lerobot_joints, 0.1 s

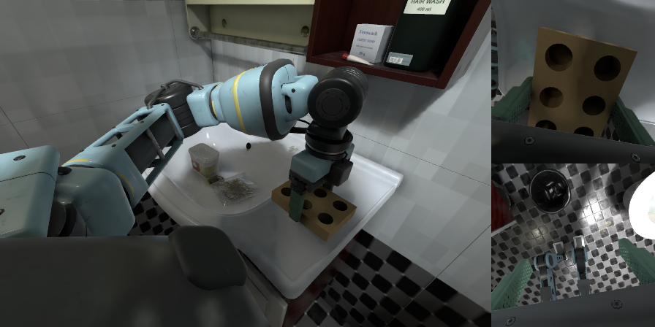R joints 141 39 -83 121 110 -98 83, 408 -142 958, 0 0 -100, 0 -100 0, 110. L joints 122 57 -74 118 96 -103 160, 458 269 897, 1 0 -100, 99 16 1, 90. Torso joints 294. Base. Head 59 36. Camera 193 76 1210, 41 69 -59, 86 -51 0
{"right_j1.pos": 141.2, "right_j2.pos": 39.3, "right_j3.pos": -83.3, "right_j4.pos": 120.5, "right_j5.pos": 110.4, "right_j6.pos": -98.0, "right_j7.pos": 83.5, "right_grip.pos": 100, "left_j1.pos": 122.5, "left_j2.pos": 56.9, "left_j3.pos": -73.8, "left_j4.pos": 117.8, "left_j5.pos": 95.7, "left_j6.pos": -103.5, "left_j7.pos": 160.3, "left_grip.pos": 82, "t1.pos": 294.4, "forward.pos": 0.0, "left.pos": 0.0, "turn_left.pos": 0.0, "pan.pos": 59.3, "tilt.pos": 36.2}

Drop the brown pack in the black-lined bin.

{"right_j1.pos": 141.1, "right_j2.pos": 39.5, "right_j3.pos": -83.3, "right_j4.pos": 120.7, "right_j5.pos": 110.4, "right_j6.pos": -98.0, "right_j7.pos": 83.4, "right_grip.pos": 100, "left_j1.pos": 122.5, "left_j2.pos": 56.8, "left_j3.pos": -73.8, "left_j4.pos": 117.8, "left_j5.pos": 95.7, "left_j6.pos": -103.6, "left_j7.pos": 160.5, "left_grip.pos": 80, "t1.pos": 294.4, "forward.pos": -5.1, "left.pos": -15.7, "turn_left.pos": -0.9, "pan.pos": 59.1, "tilt.pos": 36.2}
